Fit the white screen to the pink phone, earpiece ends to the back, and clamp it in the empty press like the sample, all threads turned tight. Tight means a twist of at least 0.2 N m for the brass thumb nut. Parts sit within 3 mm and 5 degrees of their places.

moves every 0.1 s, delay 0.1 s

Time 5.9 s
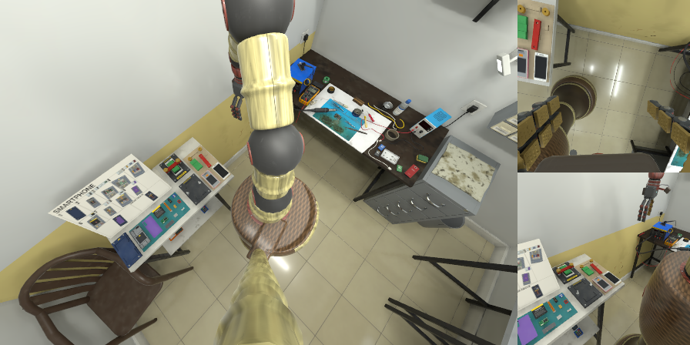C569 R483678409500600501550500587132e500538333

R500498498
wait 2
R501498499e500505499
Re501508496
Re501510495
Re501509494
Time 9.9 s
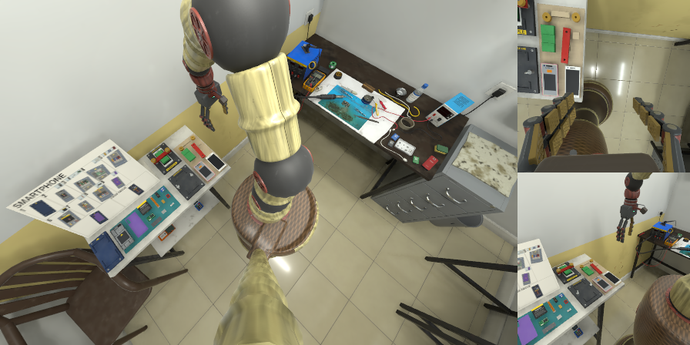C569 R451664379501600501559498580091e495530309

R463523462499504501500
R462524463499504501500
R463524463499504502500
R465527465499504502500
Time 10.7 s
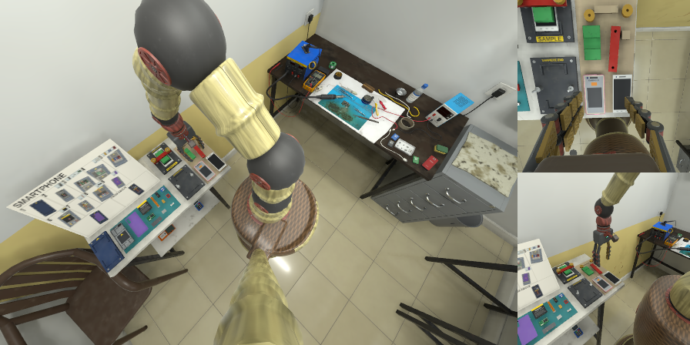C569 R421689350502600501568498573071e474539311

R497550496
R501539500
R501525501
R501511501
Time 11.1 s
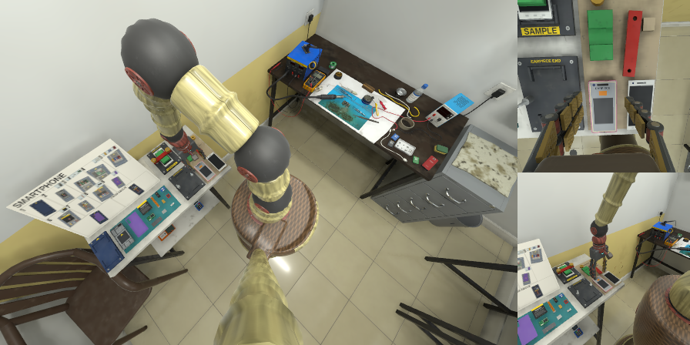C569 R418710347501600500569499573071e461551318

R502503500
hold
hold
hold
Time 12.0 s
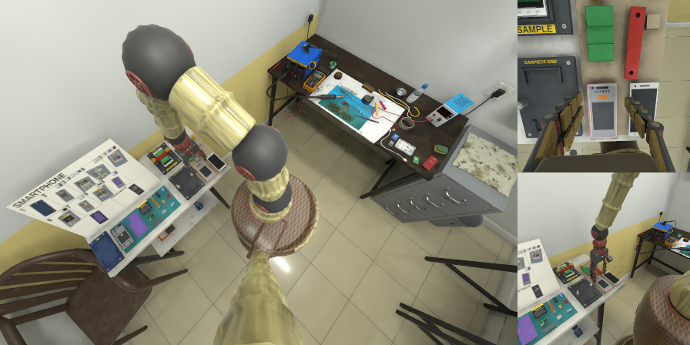C569 R418712347501600500568500573071e460552319

hold
hold
R501506499501500501500
R501512499
R501514498500501501500
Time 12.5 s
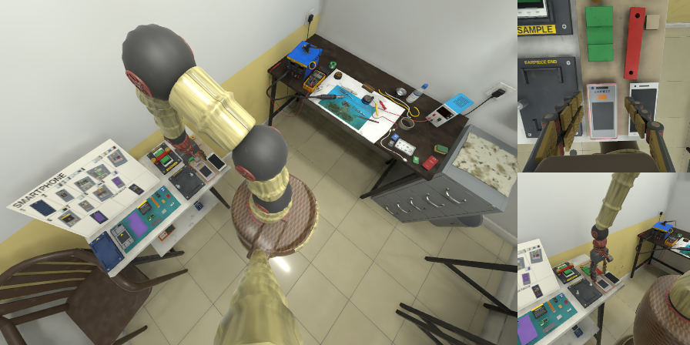C569 R418713347500600501568500573070e460552319

R500511499
R501508499
R501505500
hold
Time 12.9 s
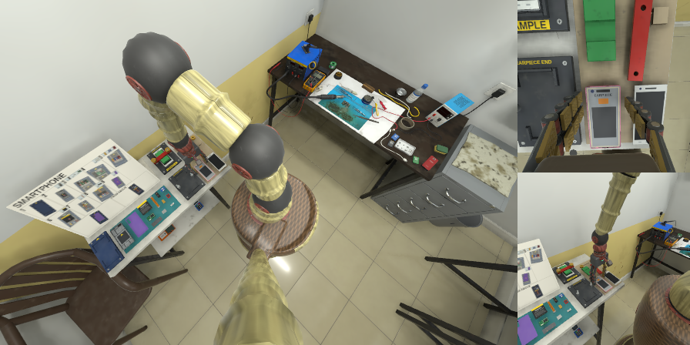C569 R418719346500600500569500572071e457556321

hold
R501498500500500500484
hold
hold
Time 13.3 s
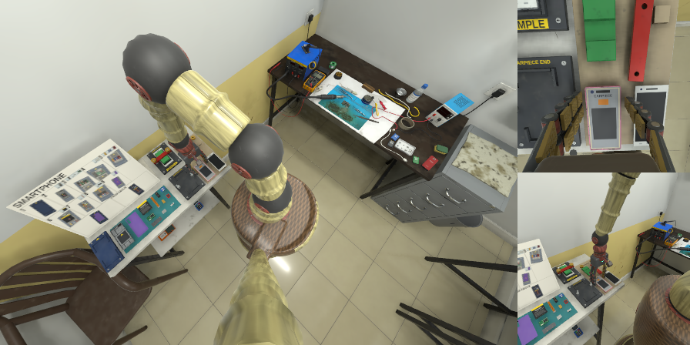C569 R418719347500600501569500572070e457556321

hold
hold
hold
hold
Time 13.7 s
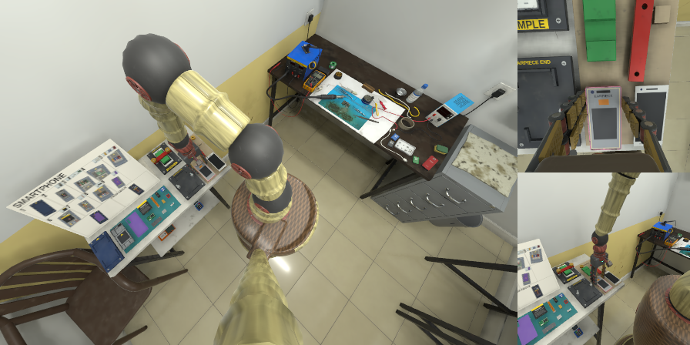C569 R418719347500600500569500572058e457556321

R501499500500500500495
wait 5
R501485500
R500469499
R495456496
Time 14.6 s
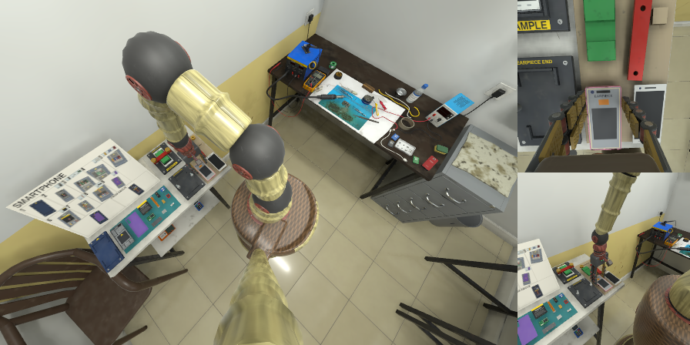C569 R419716346499600501569500572058e458555320

R489456491500500500500
R474470483
R461488475
R453499471
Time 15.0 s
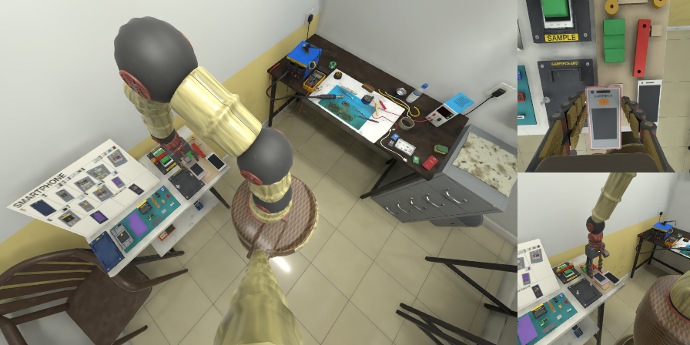C569 R407701340500600501569499572058e460547311

R455504472
R471519481
R489533491
R499534498
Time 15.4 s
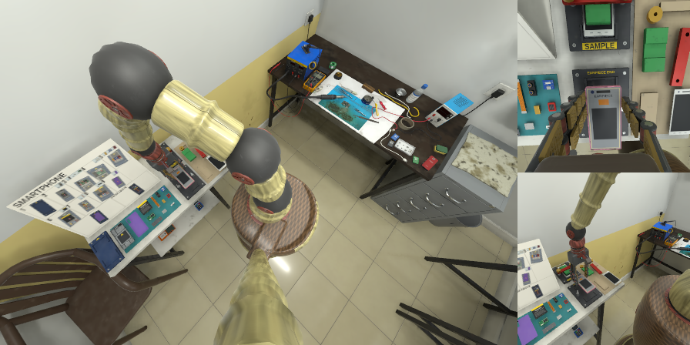C569 R395707332501600501569499572058e453551309

R501523501
R502511501
hold
hold
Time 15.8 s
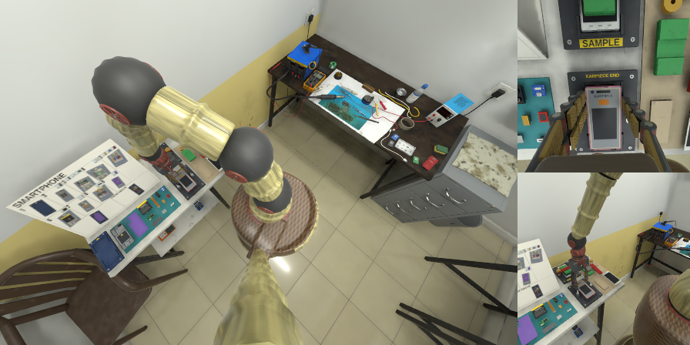C569 R395716331499600501569500572058e447558310

hold
hold
R501502500
R501505500
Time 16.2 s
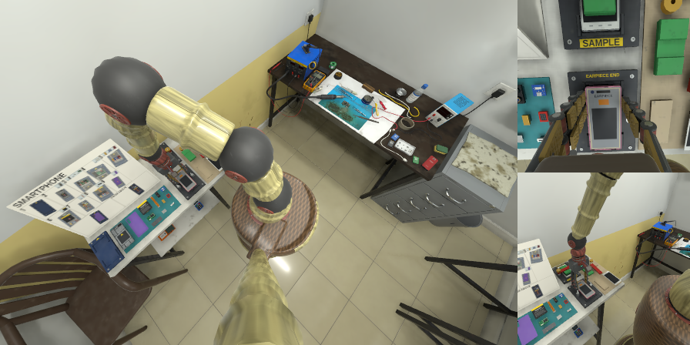C569 R394717331499600501569500572058e446558311

R502505500
R502503500
R502501500
hold
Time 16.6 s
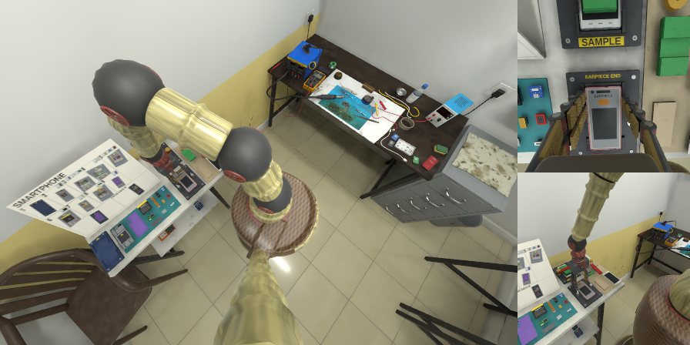C569 R394719331499600501569500572058e445560311

hold
R501500500500500500510
R501500500500500500507
hold
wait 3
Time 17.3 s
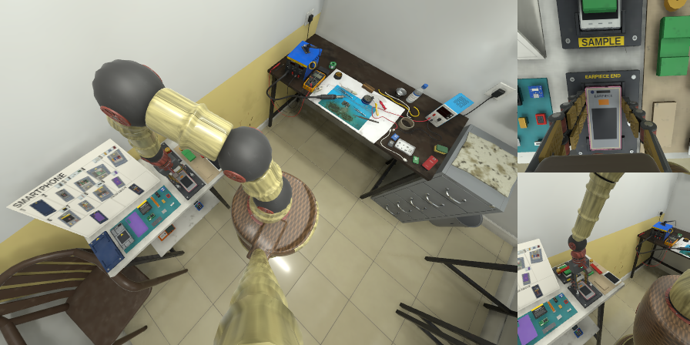C569 R394719331499600501569500572060e445560311

hold
hold
hold
hold
R505485503500500500503
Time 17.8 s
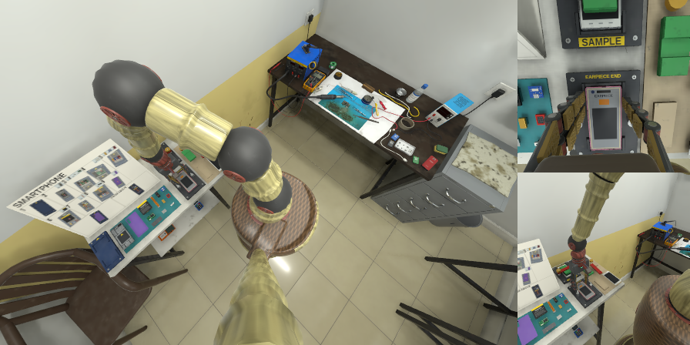C569 R394719331499600501569500572065e445560311

R511472507
R523468518
R536476527
R543486534
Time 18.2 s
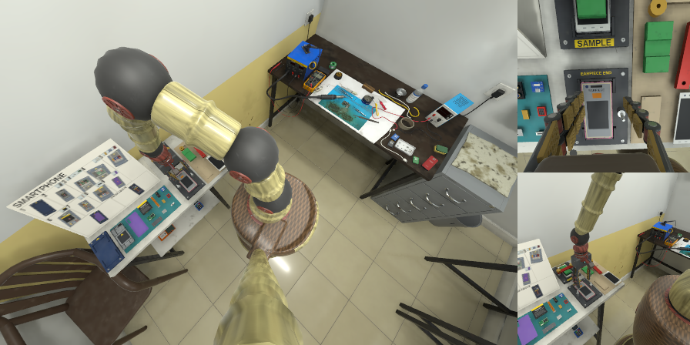C569 R399711335499600501569500572067e453553312

R545495536
R545499536
R545501535
R543507533
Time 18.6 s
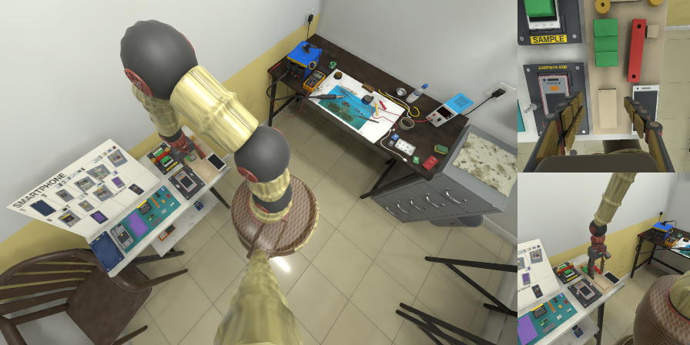C569 R417707349498600500569501572069e463549318

R538515528
R525519518
R511518509
R504511502
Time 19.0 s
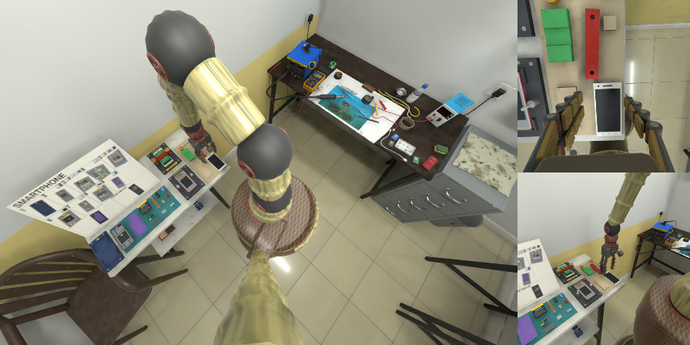C569 R431713360498600500569501572069e467551326

hold
hold
hold
hold
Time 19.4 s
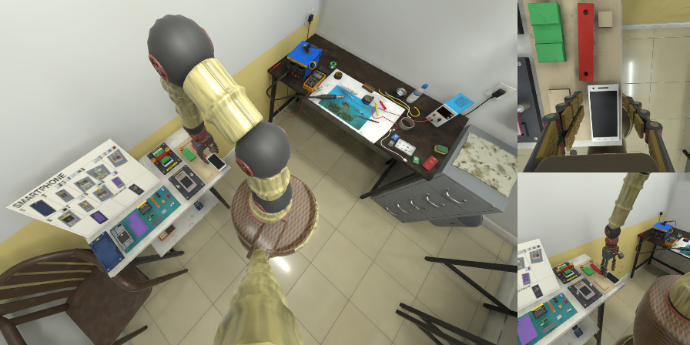C569 R433716361499600501569500572069e467553328

R500499500
hold
hold
hold
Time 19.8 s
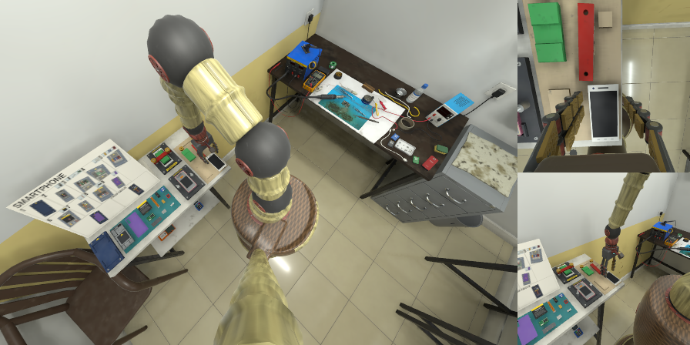C569 R433716361499600501569500572069e467553328

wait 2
R501505499
R501511500
R501512500
R500507500
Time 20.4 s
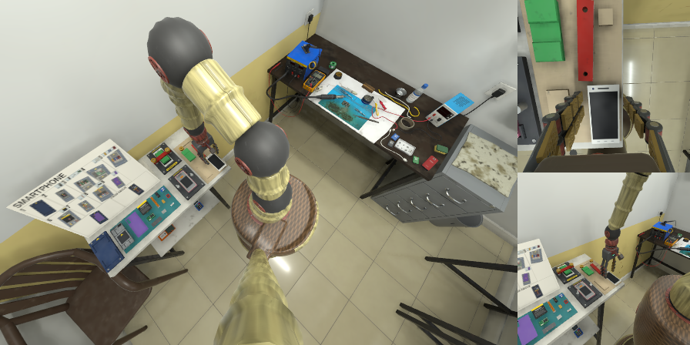C569 R433719361499600501569500572069e465555330

Re492503508
R501499499
hold
R501499499499500500484
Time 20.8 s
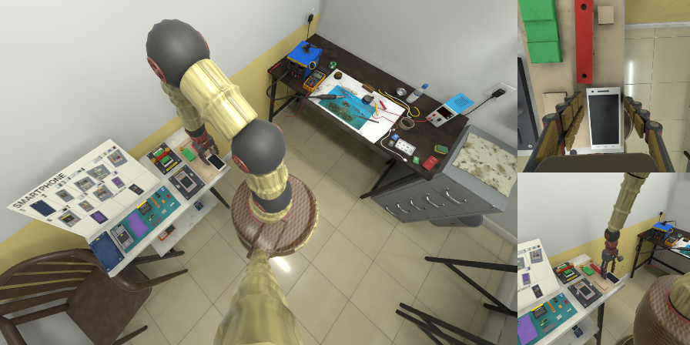C569 R432721361499600501569500572069e464556331

hold
R501499500
hold
hold
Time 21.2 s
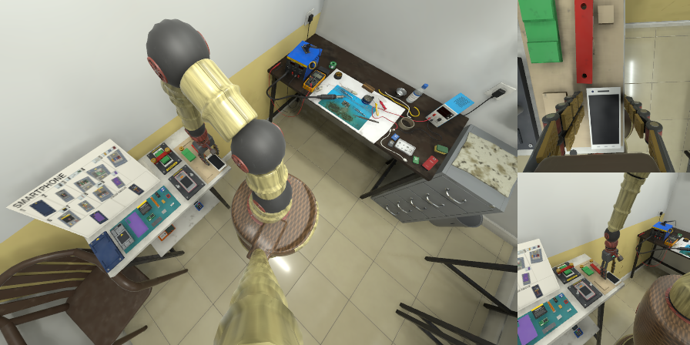C569 R432721361499600500569501572068e464556331

hold
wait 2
R501498499500500500497
hold
hold
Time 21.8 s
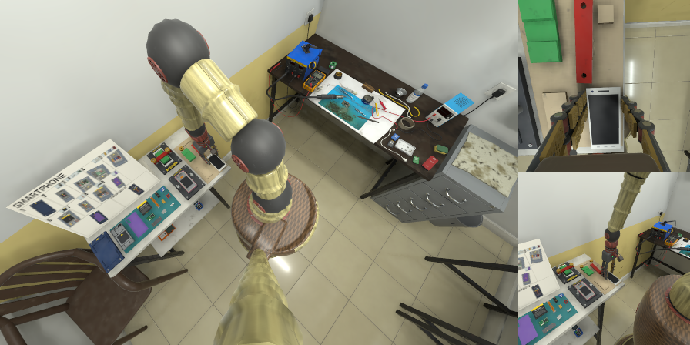C569 R433721361499600500569500572055e464556331

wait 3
R501483500
R499467499
R491456493
R481458483
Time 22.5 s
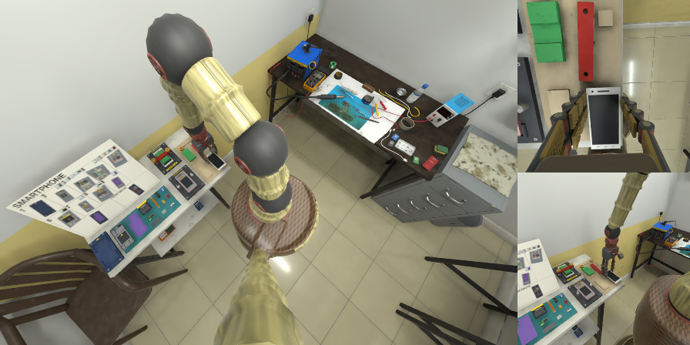C569 R433715361499600500569501572055e467552328

R468472474
R458488467
R453498464500500500500
R453499463
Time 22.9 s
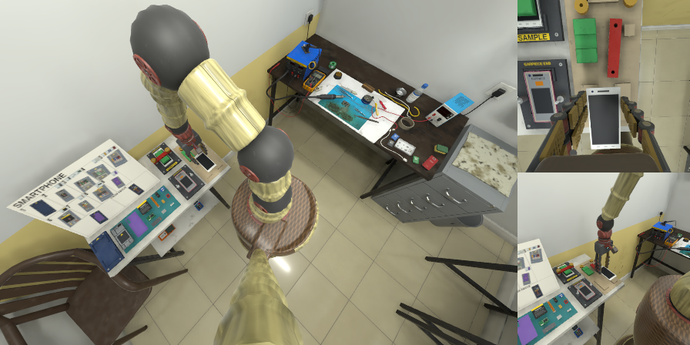C569 R420703351499600500569500572055e466546318

R454499463
R457501464
R466515472
R477529481
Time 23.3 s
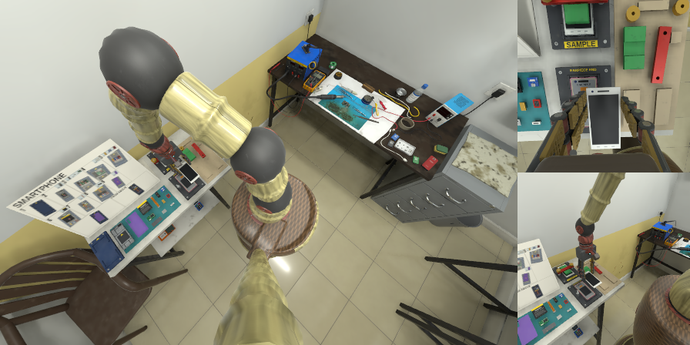C569 R401703336500600501569499572055e456549310

R489531491
R497524498
R501512500
hold
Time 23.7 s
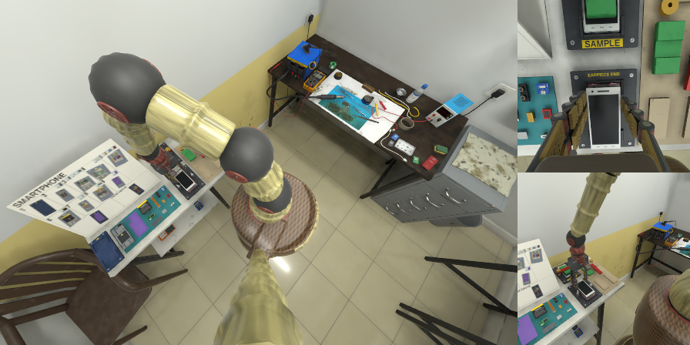C569 R395716331500600500569500572055e447557311

hold
hold
hold
R501499501
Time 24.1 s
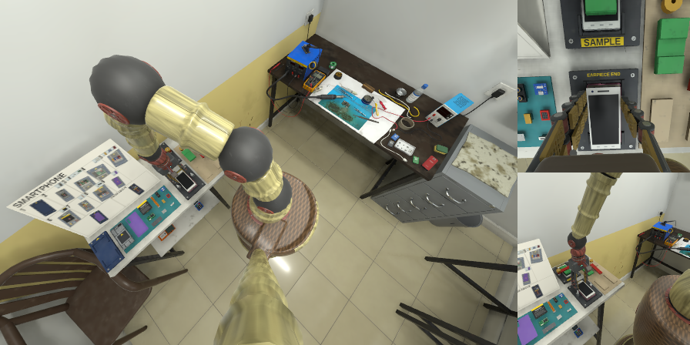C569 R394716331499600500569500572055e446557311

R502499502
hold
hold
R501498500
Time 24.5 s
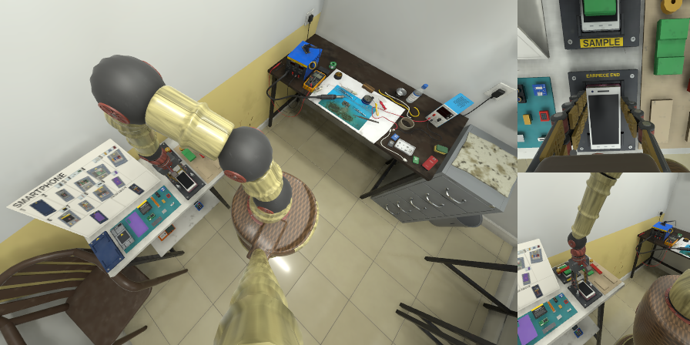C569 R394716331499600500569500572055e446558311

hold
R501500500
R501502500
R501504500
R501503500
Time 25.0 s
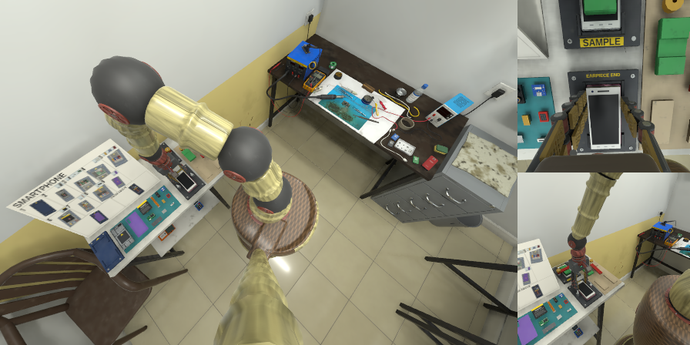C569 R394717331499600500569500572055e446558311

R501502500
R501500501500500500500
hold
hold
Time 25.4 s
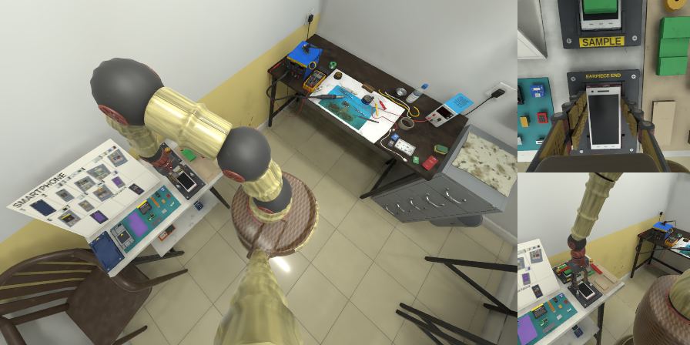C569 R394718331500600500569500572055e445559311

hold
R502499501
hold
R502499500500500500506
R501499500
hold
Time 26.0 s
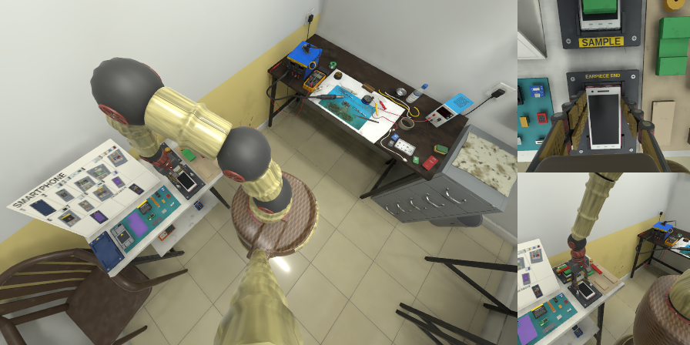C569 R394718331499600500569500572055e445559311

hold
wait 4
R502498500
hold
hold
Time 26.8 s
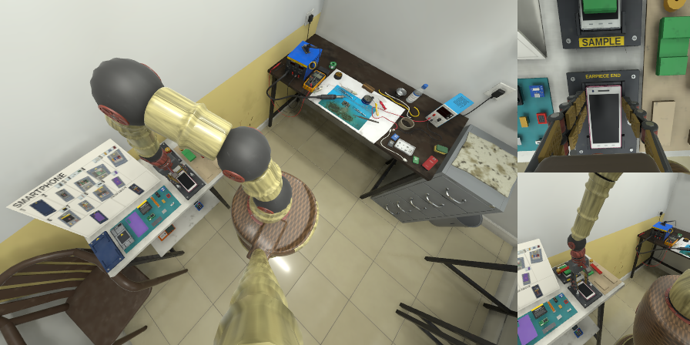C569 R395718331500600500569500572061e445559311

hold
R501488508
R501479518
R500480534
R500488546500500500495
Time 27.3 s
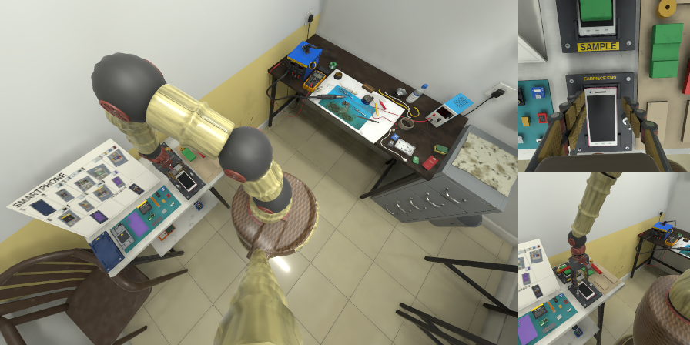C569 R395714335500600501569500572061e448557312

R499495554500500500500
R498498554
R499500551
R500501545
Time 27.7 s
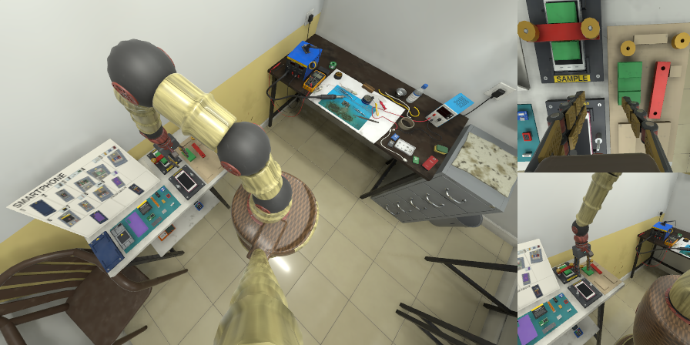C569 R394711355499600500569501572061e449559323

R501504533
R500505520
R500504508
R500500502
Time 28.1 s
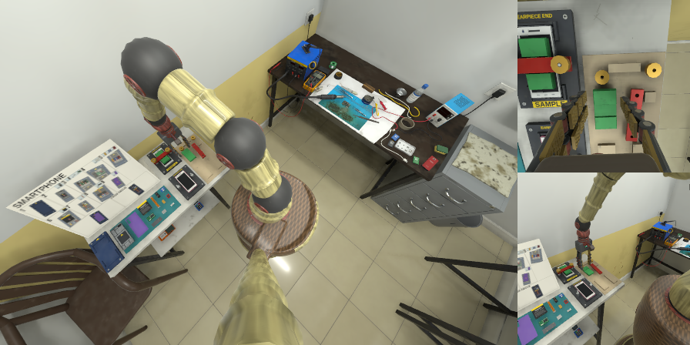C569 R393713370500600500569500572056e448563330

hold
hold
hold
hold
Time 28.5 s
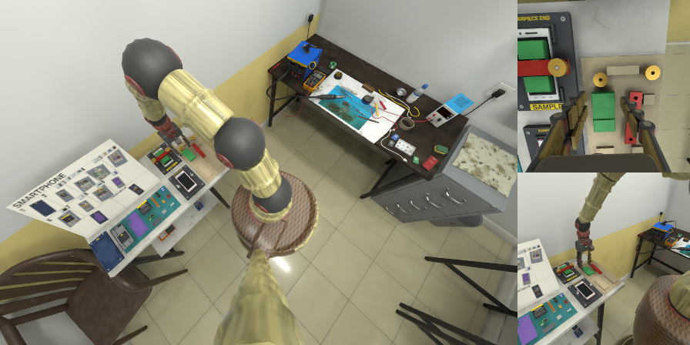C569 R393714371499600501569500572056e448564331

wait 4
R501505499
R501512499
R501513499
R500507500
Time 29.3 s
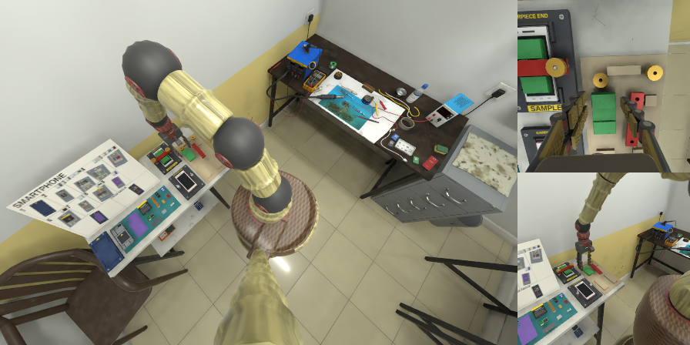C569 R393717370500600501569500572056e447566332

R501502499
hold
hold
R501498500500499500485
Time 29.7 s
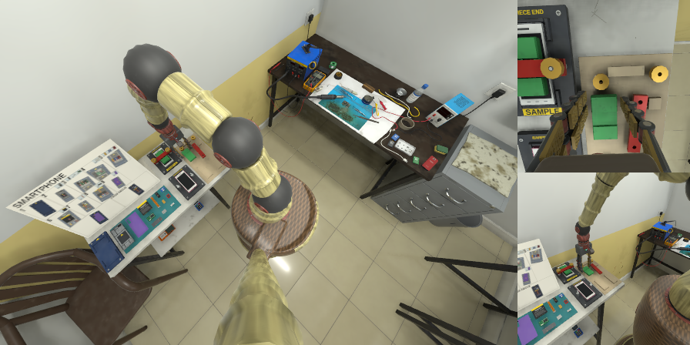C569 R393719370500600501569500572056e446567332

hold
hold
hold
hold
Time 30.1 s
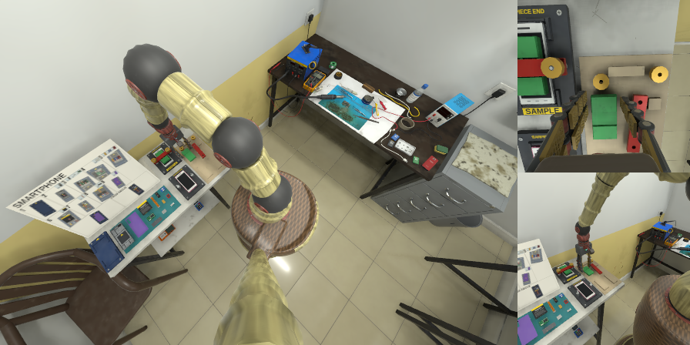C569 R393719370500600501568500573053e446567332

hold
R501498500500500500496
hold
hold
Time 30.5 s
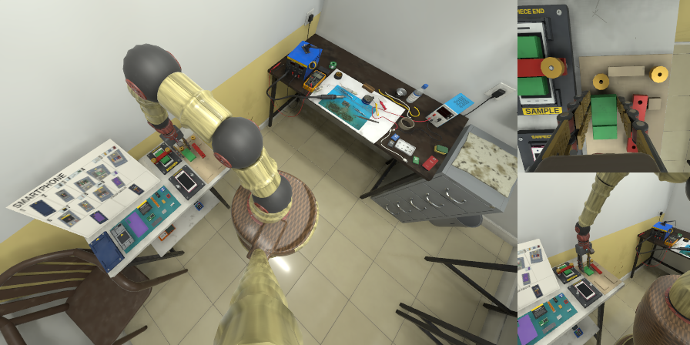C569 R393719370500600501568500573043e446567332

R501485498
R501471494
R502463481
R504466467499501500500
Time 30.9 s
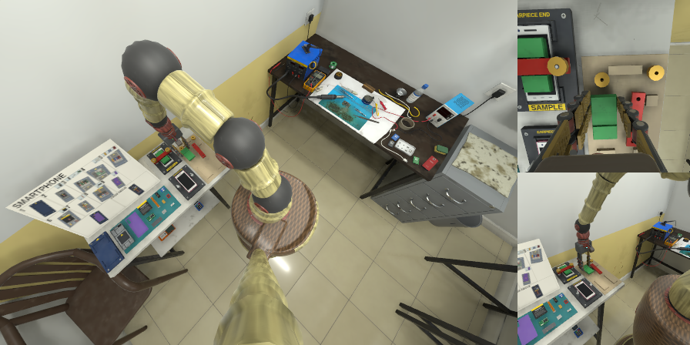C569 R393713369499600501568500573043e449563329

R504477455
R503489449
R503498446
R503502448
